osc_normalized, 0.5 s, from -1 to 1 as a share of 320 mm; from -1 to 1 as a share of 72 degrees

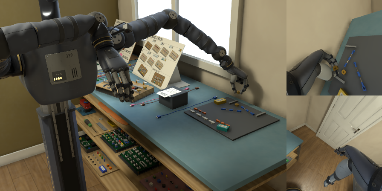R 435 73 1168, 0 0 -100, 100 0 0, 96, tips 15 -12 123, 21 106 124, 4 106 125, -13 107 122, -28 104 102. L 222 846 896, -1 1 -100, -64 -77 0, 13, tips 15 -33 125, 24 -59 125, 6 -62 126, -10 -43 56, -22 -42 51. Base. Camera 1261 -335 1544, -79 47 -40, 53 85 -5

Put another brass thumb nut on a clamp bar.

[0.000, 0.000, 0.000, 0.000, 0.000, 0.000, -1.00, 0.000, 0.000, 0.000, 0.000, 0.000, 0.000, 0.000, 0.000, 0.000, 0.000, 0.000, 0.000, 0.000, 0.000, 0.000, 0.082, -0.389, 0.018, -0.004, 0.002, -0.342, 0.99, 0.001, -0.003, -0.002, 0.000, 0.000, 0.000, 0.001, 0.003, -0.003, 0.000, 0.000, 0.000, 0.000, 0.000, 0.000, 0.000, 0.000, 0.000]
